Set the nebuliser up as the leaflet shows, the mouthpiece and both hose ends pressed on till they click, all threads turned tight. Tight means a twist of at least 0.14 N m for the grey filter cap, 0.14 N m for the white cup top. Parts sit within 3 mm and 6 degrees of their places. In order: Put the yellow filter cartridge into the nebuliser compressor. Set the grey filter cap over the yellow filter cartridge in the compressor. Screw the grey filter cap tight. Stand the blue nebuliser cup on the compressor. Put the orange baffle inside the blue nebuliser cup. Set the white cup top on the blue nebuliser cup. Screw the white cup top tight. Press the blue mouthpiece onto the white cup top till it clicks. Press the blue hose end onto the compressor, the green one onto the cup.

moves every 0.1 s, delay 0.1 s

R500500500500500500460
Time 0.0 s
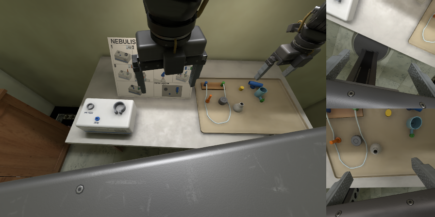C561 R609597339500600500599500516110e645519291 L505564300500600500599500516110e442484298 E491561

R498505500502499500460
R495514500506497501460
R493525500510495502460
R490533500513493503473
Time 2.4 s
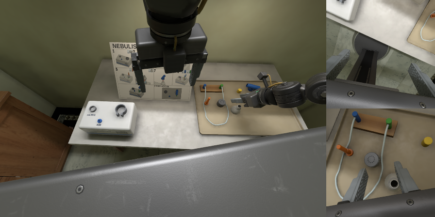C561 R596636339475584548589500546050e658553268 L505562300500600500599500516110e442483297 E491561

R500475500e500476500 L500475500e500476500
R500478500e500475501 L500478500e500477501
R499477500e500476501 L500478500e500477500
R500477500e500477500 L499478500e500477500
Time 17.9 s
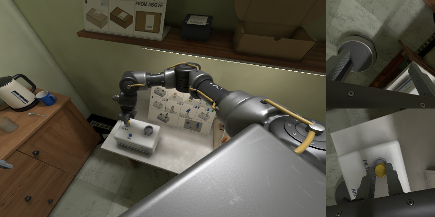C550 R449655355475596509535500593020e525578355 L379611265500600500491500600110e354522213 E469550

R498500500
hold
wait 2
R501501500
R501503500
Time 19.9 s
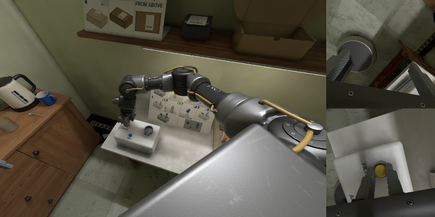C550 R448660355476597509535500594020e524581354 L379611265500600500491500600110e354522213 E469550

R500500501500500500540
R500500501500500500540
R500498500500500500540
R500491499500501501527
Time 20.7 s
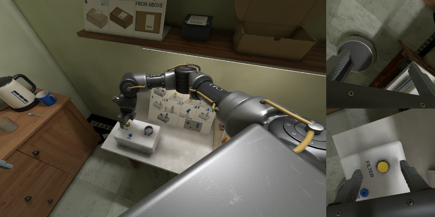C550 R449653352470594514540500592070e529580355 L379611265501600500491500600110e354522213 E469550

R509485476506509514500
R508488477507509513500
R507491480506508511500
R506494484505506509500
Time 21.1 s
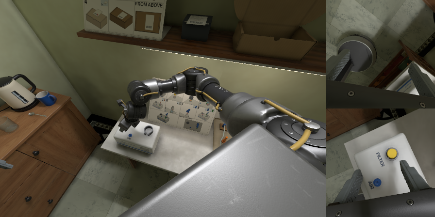C550 R452648343456586526551500586070e536584356 L379611265500600500491500600110e353522213 E469550

R504495488504505507500e501503499
R503497493
hold
R500500500500500500500
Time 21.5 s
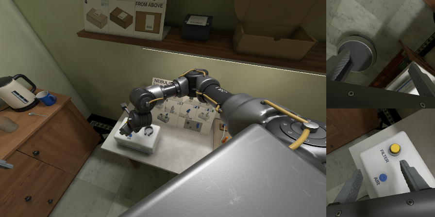C550 R454647340452582532555500583070e536585356 L379611265500600500491500600110e354522213 E469550

R500500500
hold
R500500499 L500500499 B500500494
B500500481
B500500467
L502499502 B500500463
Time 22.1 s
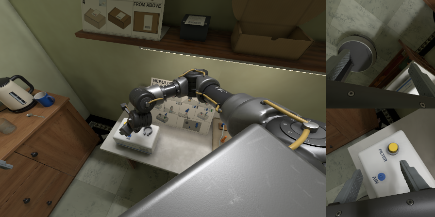C550 R454647340452582532555500583070e538585356 L379611265501600501491500600110e354523216 E469550

R502500502 L502499503 B500500473
hold
R499499498 L498501497
L497501496
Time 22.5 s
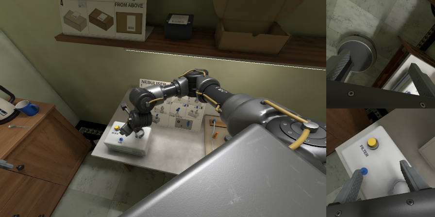C550 R453647339452582531555500583070e535585354 L379610265500600500491500600110e353522212 E469550

R498500498
hold
hold
hold
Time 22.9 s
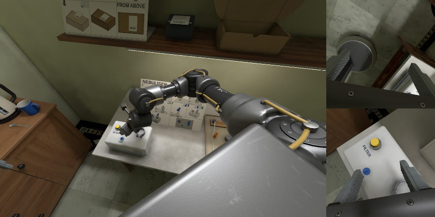C550 R454647340452582532555500583070e536585355 L379611265501600500491500600110e354523213 E469550

hold
hold
hold
hold
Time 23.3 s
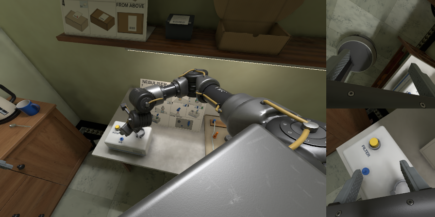C550 R454647340452582532555500583070e536585356 L379611265500600500491500600110e354523213 E469550

R509502500499499499500
R519504500499498498500
R529506499499496498500
R535508499499496498500
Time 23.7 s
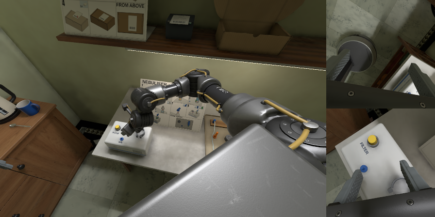C550 R458648339453583530554500584070e542586356 L379611265500600500491500600110e354522213 E469550

R542510497500496500500
R548512495501496502500
R557512497500495502500
R564509500500495500500
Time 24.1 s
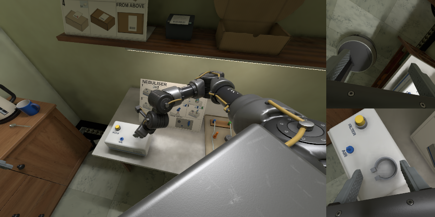C550 R475652338451583527549500587070e566590355 L379611265501600500491500600110e354523213 E469550

R568507502499495499500e590494480
R569507503499495499500e590487473
R568507504499494499500e586480467
R568506504499494498500
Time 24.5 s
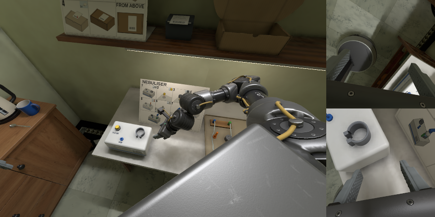C550 R502655338451584523543500590070e600586345 L379611265501600500491500600110e353523213 E469550

R570506505500494498500
R570506505499495498500
R569506505499495498500
R568506505499494498500
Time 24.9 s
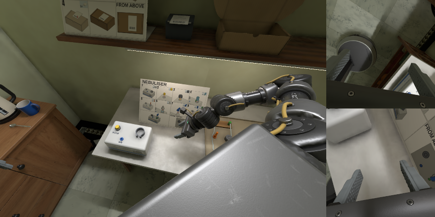C550 R529658340451586518536500593070e624572330 L379611265501600500491500600110e353523213 E469550

R569507505499494497500
R570507505499494496500
R570507505499494496500
R570508504499493495500
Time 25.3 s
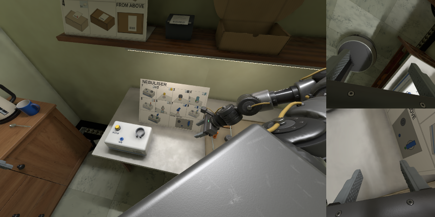C550 R557660342454588513528500596070e635556319 L379611265500600500491500600110e354523213 E469550

R569509503499492494500
R569510502498492492500
R566511502498491489500
R560512501498490487500
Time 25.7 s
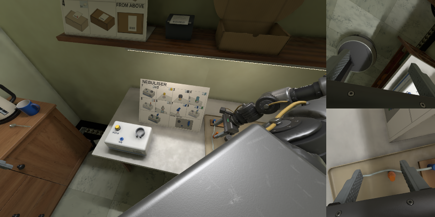C550 R584664343461592507517500599070e638547315 L379611265500600500491500600110e353523213 E469550

R546513499499488484500
R532513497499488483500
R518513496499489483500
R511512496500491484500
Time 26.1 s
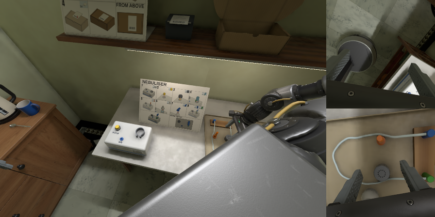C550 R601669342480598500501500600070e637549316 L379611265500600500491500600110e353522213 E469550

R507513496501492486500
R506514497501493489500
R504515498501495493500
R502514499500498496500
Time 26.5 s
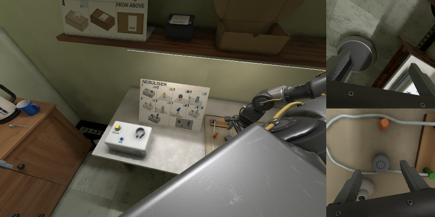C550 R605674341497600500491500600070e635555319 L379611265500600500491500600110e354522213 E469550

R501509499500499497500
hold
hold
hold
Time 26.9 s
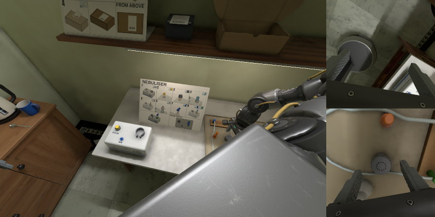C550 R605677341500600500489500599070e635557320 L379611265500600500491500600110e353522213 E469550

R500507501
R501514501
R501517501
R501515500
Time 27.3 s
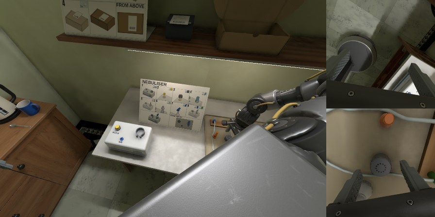C550 R605681341500600500489500599070e634560321 L379611265500600500491500600110e354522213 E469550

R500513500
R500510500
hold
hold
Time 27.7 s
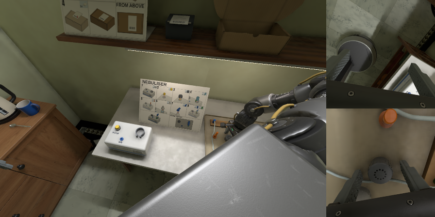C550 R605685341500600500489500599070e633563322 L379611265500600500491500600110e353522213 E469550

R500500500
hold
hold
R500500500500500500462
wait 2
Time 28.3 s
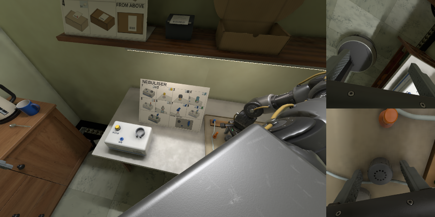C550 R605686341500600500489500599059e633563322 L379611265500600500491500600110e354522213 E469550

hold
hold
hold
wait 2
R500491500500500500490
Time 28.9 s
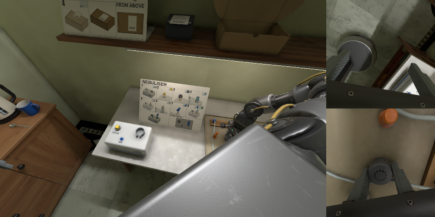C550 R605686341500600500489500599040e633563322 L379611265500600500491500600110e354522213 E469550

R500481500
R500470500
R499466499500497500500
R497468498501486498500
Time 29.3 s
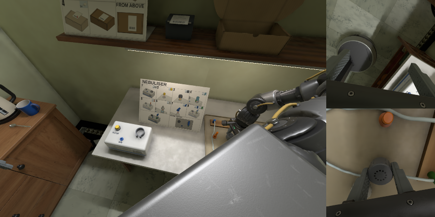C550 R605676341500600500488500599040e635556319 L379611265500600500491500600110e353522213 E469550

R495475496501474496500
R493484495502464494500
R491490495503460494500
R488494495504458494500
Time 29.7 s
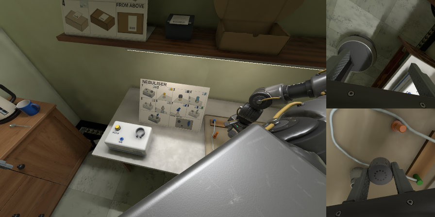C550 R603668339506600504447500585040e636552318 L379611265500600500491500600110e354522213 E469550

R483495497505458495500
R472496500506457495500
R460495504506457496500
R446495509506457498500
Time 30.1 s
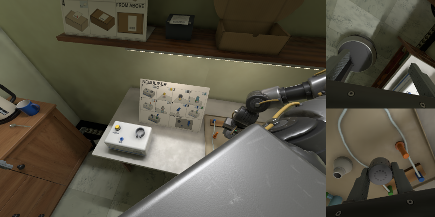C550 R592666340507598516409500541040e634556320 L379611265500600500491500600110e353522213 E469550

R437494512506458499500
R431494514506461500500e475534526
R430493514506464500500e469534530
R428493516506467501500
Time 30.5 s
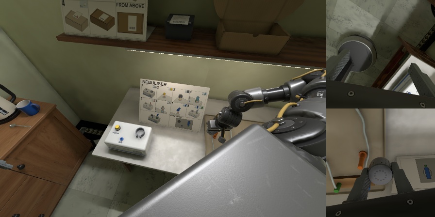C550 R566663345496597525401499487040e625569330 L379611265500600500491500600110e353522213 E469550

R429494514504469501500
R427494515504471502500
R429494515504472502500
R428494515504473502500
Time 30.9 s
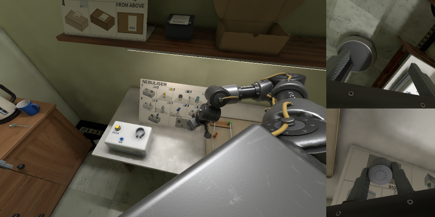C550 R538661351483595527414500448040e609581341 L379611265500600500491500600110e354522213 E469550

R429494515503474502500
R429494514502474502500
R429494513502473502500
R429493511501473502500
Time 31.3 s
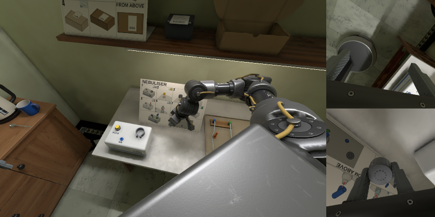C550 R510659357472594521439500421040e589588350 L379611265500600500491500600110e354522213 E469550

R429493510501472502500
R430493509500471501500
R430494507500469501500
R430494505500467499500
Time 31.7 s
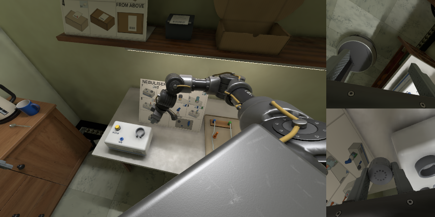C550 R481657361465593508475499403040e566589355 L379611265500600500491500600110e354522213 E469550

R430495501501465498500
R433494497501462495500
R438495492502460493500e411469496
R451495487504462490500e415461490
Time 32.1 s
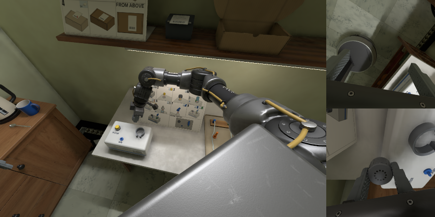C550 R455655360471595491526499403040e534582356 L379611265500600500491500600110e354522213 E469550

R464497484506466489500e425463483
R475497483507470489500e436466479
R481498484507473490500e444468477
R485499487507476492500e455472477
